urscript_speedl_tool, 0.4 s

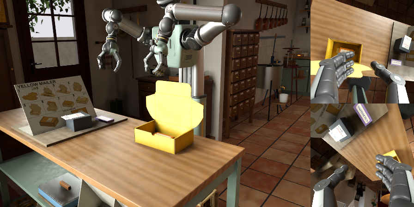R -267 157 1445, -10 93 -37, 95 19 24, 67, tips 0 -43 145, 23 41 146, 0 41 147, -23 41 146. L -19 156 1261, -34 91 -24, -81 -15 57, 40, tips 0 30 145, 23 -28 147, 0 -28 146, -23 -28 146. Base. Camera 510, -1 25 97, 100 3 0

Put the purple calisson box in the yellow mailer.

speedl(in_tool([0.077, -0.010, 0.083, -0.20, 0.09, -0.28]), a=5) # right
rq_move(106) # right
set_thumb([0.000, -0.009, 0.000]) # right
set_index([0.000, 0.011, 0.000]) # right
set_middle([0.000, 0.008, -0.003]) # right
set_ring([0.000, 0.008, 0.000]) # right
speedl(in_tool([0.000, 0.000, 0.000, 0.00, 0.00, 0.00]), a=5) # left
rq_move(173) # left
set_thumb([0.000, 0.000, 0.000]) # left
set_index([0.000, 0.000, 0.000]) # left
set_middle([0.000, 0.000, 0.000]) # left
set_ring([0.000, 0.000, 0.000]) # left
set_base([0.000, 0.000, 0.002])
